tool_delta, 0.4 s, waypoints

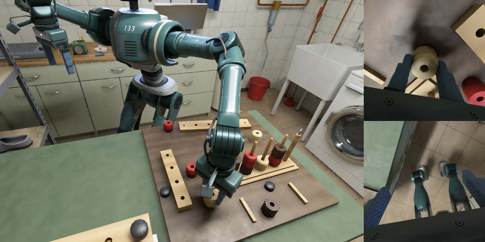R -413 276 649, 0 100 0, -81 0 58, 110. L 107 492 298, 0 100 0, -75 0 66, 37. Base. Camera 544, 3 61 79, 100 -4 0

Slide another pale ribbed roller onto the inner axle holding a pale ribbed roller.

R500500500 L478488430500500500490 B500500500
